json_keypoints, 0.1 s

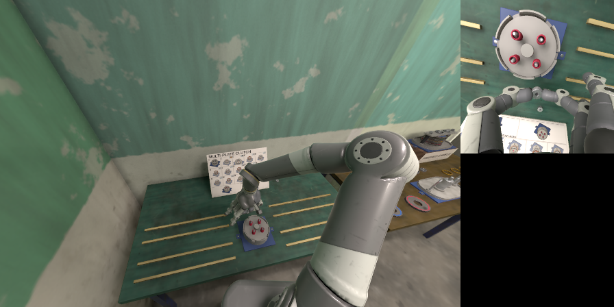R 481 83 110, 0 1 -100, -37 93 0, 13, tips 0 -20 157, 30 95 176, 0 17 159, -30 101 174. Base. Camera 26 158 864, 78 2 -63, 3 -100 0
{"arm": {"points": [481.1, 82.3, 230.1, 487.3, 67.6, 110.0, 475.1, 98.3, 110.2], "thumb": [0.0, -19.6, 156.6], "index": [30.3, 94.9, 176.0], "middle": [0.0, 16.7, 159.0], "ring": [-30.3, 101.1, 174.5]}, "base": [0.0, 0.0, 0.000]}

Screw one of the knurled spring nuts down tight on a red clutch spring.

{"arm": {"points": [458.6, 71.7, 235.2, 464.0, 63.2, 115.2, 453.4, 80.3, 115.2], "thumb": [0.0, -2.2, 146.4], "index": [30.3, 95.6, 175.9], "middle": [0.0, -11.5, 140.6], "ring": [-30.3, 107.6, 169.9]}}
